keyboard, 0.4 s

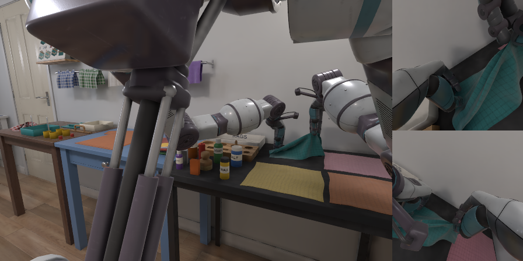R 536 210 938, 3 100 3, 47 -4 88, 0, tips 22 51 152, 31 68 154, 6 63 153. L 413 316 1035, 1 100 0, -47 1 -89, 14, tips 21 -41 153, 30 -75 154, 6 -75 154. Base. Camera 1120, 0 21 98, 100 1 0

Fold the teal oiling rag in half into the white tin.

L> f3
